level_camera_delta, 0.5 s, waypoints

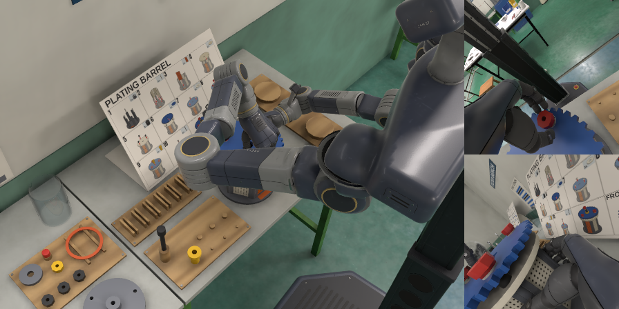R 81 1246 1016, -25 14 -96, -97 0 25, 86, tips 15 -8 124, 21 93 126, 4 94 126, -13 93 122, -28 91 108. L 87 1149 894, 0 100 0, -71 0 71, 35, tips 15 -22 124, 24 -71 125, 6 -72 126, -10 -42 61, -21 -40 55. Base. Camera 1331, 2 78 62, 100 -2 0

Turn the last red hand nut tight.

R500500500500500500485t501529503i500481500m500493500r500495501l500500501 L499500499501385501501t500500500i500501500m500500500r500500505l500500504 B500500500
